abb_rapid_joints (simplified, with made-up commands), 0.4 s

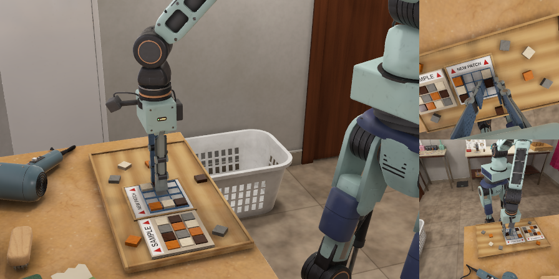R joints 11 54 -21 89 26 42 -24, 525 -239 41, 0 0 -100, -34 -94 0, 28. Torso joints 433. Base. Camera 1099 660 653, -55 -70 -44, -79 62 0
MoveAbsJ [11.4,54.0,-20.9,89.4,26.0,41.5,-24.4], v10, fine, tool0;
g_MoveTo 27.7;
Set_torso [432.5];
Set_base [0.0,0.0,0.0];

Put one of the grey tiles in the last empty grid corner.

MoveAbsJ [12.2,51.7,-23.1,90.8,27.1,43.0,-20.0], v80, fine, tool0;
g_MoveTo 30.6;
